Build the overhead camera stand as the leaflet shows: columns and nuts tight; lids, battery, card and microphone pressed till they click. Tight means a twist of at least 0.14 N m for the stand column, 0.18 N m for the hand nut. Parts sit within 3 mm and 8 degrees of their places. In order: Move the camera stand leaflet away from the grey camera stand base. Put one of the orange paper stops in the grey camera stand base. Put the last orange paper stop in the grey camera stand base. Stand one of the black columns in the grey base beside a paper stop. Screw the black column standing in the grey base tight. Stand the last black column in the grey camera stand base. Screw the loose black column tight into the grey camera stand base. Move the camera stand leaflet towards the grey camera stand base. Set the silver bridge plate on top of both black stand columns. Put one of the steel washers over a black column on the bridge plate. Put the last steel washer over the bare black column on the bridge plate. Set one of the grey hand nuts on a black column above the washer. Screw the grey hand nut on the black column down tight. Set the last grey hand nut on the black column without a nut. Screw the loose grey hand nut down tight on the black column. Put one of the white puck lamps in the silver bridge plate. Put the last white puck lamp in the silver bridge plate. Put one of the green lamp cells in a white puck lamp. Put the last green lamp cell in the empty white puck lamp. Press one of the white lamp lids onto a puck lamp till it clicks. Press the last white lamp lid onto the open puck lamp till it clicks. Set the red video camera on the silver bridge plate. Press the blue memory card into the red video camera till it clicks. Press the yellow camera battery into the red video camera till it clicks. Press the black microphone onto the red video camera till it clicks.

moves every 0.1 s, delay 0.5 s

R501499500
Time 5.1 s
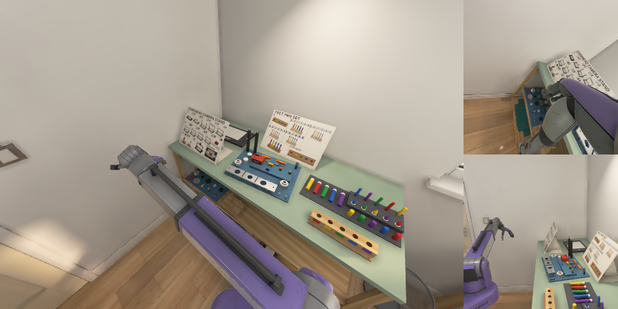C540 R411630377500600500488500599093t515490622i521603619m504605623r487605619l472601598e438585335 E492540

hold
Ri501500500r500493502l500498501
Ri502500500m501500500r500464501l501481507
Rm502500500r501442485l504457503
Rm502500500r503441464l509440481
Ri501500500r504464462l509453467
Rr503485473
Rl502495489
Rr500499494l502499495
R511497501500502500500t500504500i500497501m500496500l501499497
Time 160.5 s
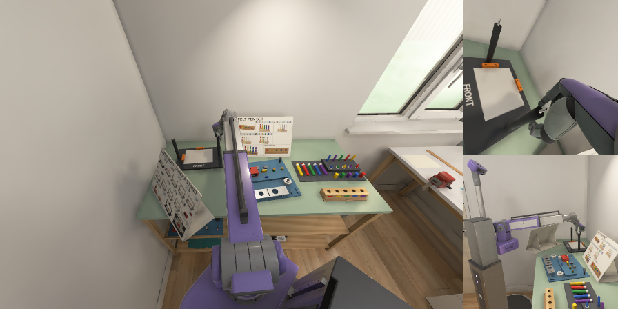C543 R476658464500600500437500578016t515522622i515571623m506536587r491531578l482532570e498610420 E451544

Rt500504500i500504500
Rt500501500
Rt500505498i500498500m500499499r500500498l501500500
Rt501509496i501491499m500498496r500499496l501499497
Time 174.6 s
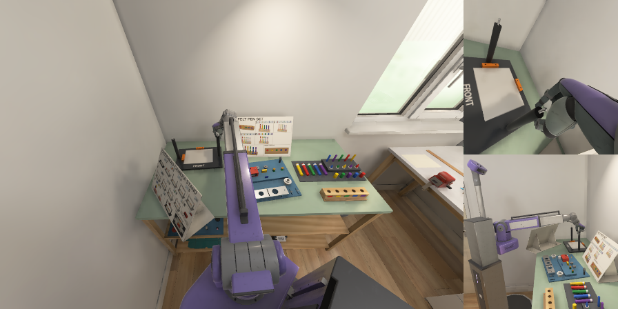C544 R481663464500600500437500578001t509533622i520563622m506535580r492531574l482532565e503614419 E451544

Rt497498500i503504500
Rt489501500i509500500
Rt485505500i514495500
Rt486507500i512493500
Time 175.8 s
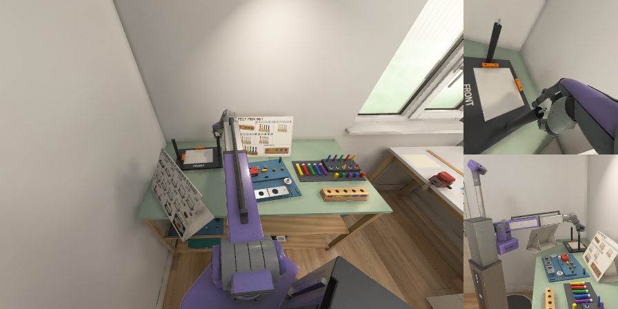C543 R476659464500600500437500578000t502537622i528559621m506536580r492531574l482532565e498610420 E451544

Ri494490496
Rt513513494i494489496
Rt512515494
Rt511516494
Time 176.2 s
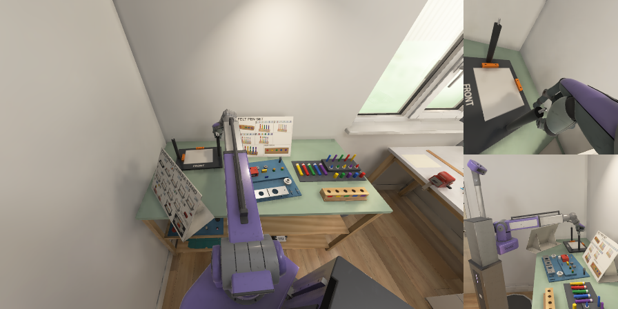C544 R481663464500600500437500578000t504536622i525561622m506535580r492531574l482532565e503614419 E451544

Rt505500499i498502500
Rt504498499i498505500
Rt503496499i498506500
Rt499498499i501504500
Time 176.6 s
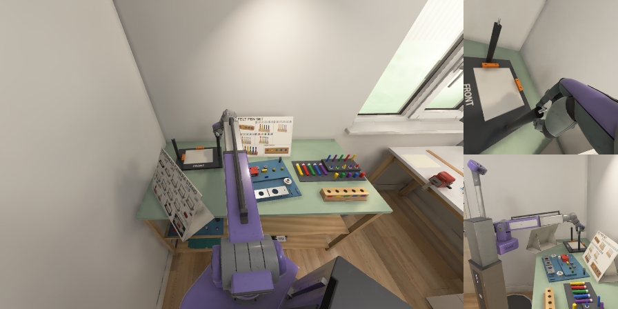C544 R481663464500600500437500578002t511532622i518564622m506535580r492531574l482532565e503614419 E451544

Rt492500500i507501500
Rt486504500i513497500
Rt485507500i513494500
Rt492508500i508493500
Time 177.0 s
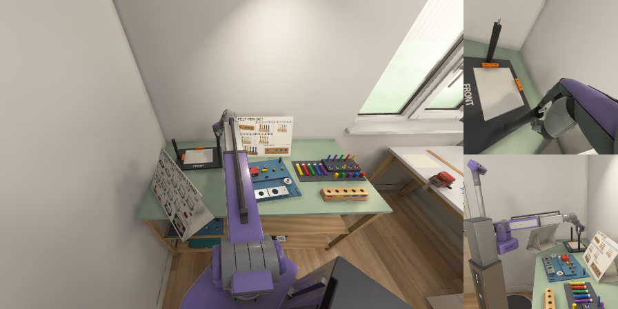C544 R481663464500600500437500578007t516530621i515567622m506535580r492531574l482532565e503614419 E451544

Rt501510499i500490499
Rt509513498i494487497
Rt511514497i493486496
Rt512510499i495491498
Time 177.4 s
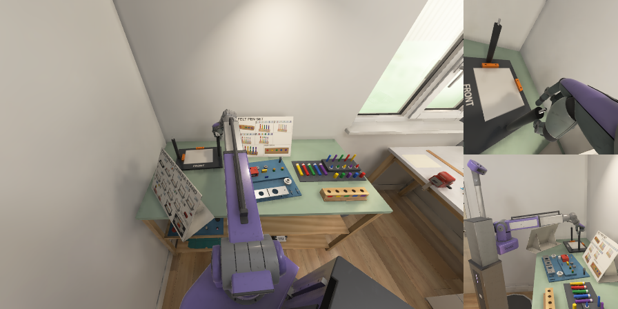C543 R476659464500600500437500578006t505530621i526568622m506535580r492531574l482532565e498610420 E451544

Rt512510498
Rt513510497i495492497
Rt513511495i494491496
R500500499t513512495i494490496
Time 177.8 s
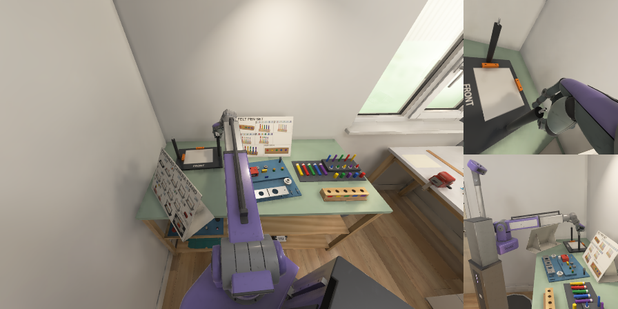C544 R481663464500600500437500578000t502537621i528559621m506536580r492531574l482532565e503614419 E451544

Rt513513494i495489496
Rt512514494i496488496
Rt511515494i497487496
hold
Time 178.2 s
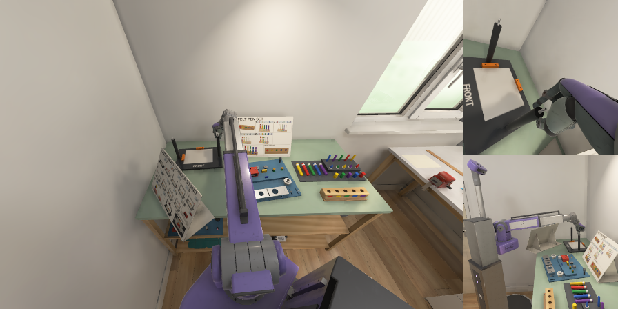C544 R481662464500600500437500578000t505536622i525561622m506535580r492531574l482532565e503614420 E451544

Rt504499499i498503500
Rt503496499i498506500
Rt502496499i499506500
Rt495498500i504504500
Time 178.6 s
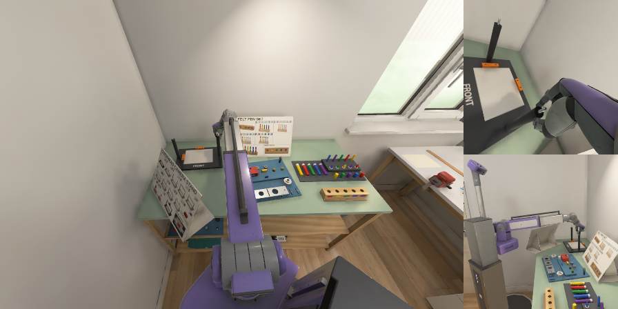C544 R481663464500600500437500578002t512532622i518564622m506535580r492531574l482532565e503614419 E451544

Rt488502500i511499500
Rt485506500i514494500
Rt489508500i511492500
Rt497509499i503491499
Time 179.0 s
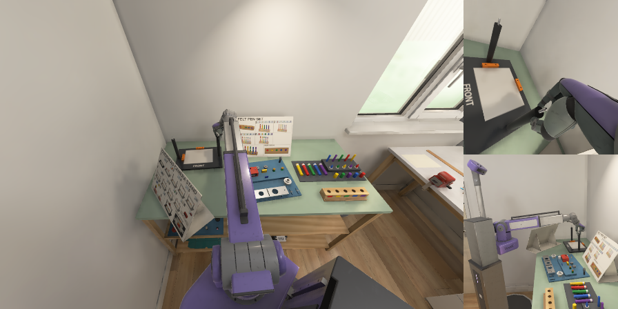C544 R481663464500600500437500578007t516529621i515568622m506535580r492531574l482532565e503614419 E451544

Rt506512499i496488498
Rt511514497i493486496
Rt512510498i494491497
hold
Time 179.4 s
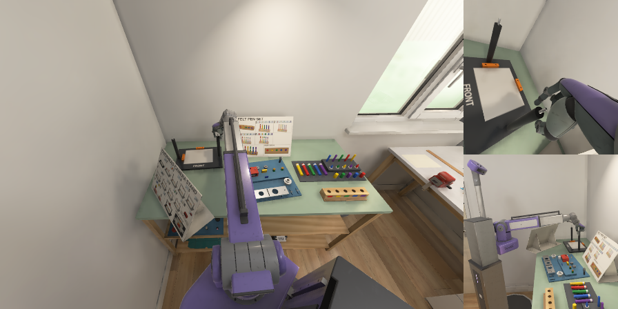C543 R476659464500600500437500578004t503532621i528566622m506535580r492531574l482532565e498610420 E451544

Rt512510497i495492497
Rt513511496i495491496
Rt513511495i494490496
Rt513512494i494489496
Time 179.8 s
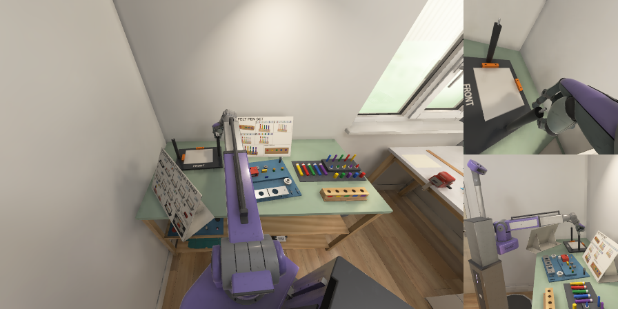C544 R481663464500600500437500578000t503537622i528558622m506536580r492531574l482532565e503614419 E451544

Rt513514494i495488496
Ri497487496
Rt510516494
Rt504500499i498502500
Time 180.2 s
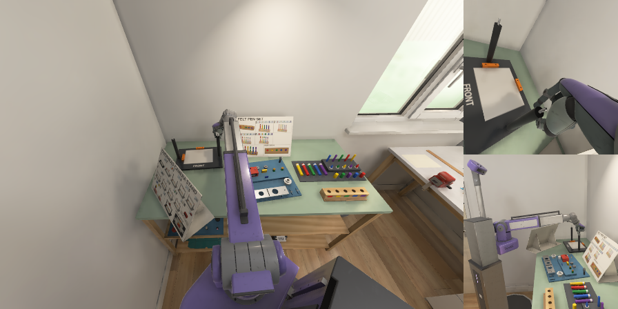C544 R481663464500600500437500578000t506535622i524562622m506535580r492531574l482532565e503614419 E451544

Rt502497499i498505500
Rt502496499i499506500
Rt497498500i502504500
Rt490500500i508501500
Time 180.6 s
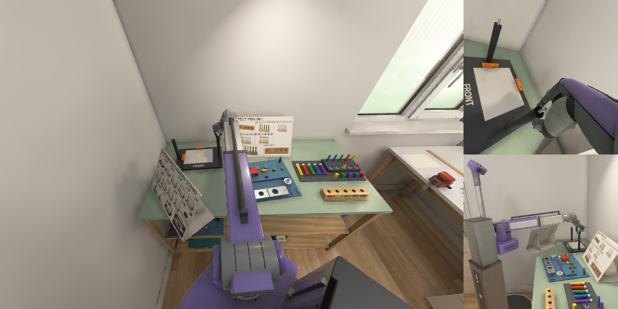C544 R481663464500600500437500578003t514532622i517564622m506535580r492531574l482532565e503614419 E451544

Rt485504500i513496500
Rt486507500i513493500
Rt494509500i507492500
Rt503511499i499490499
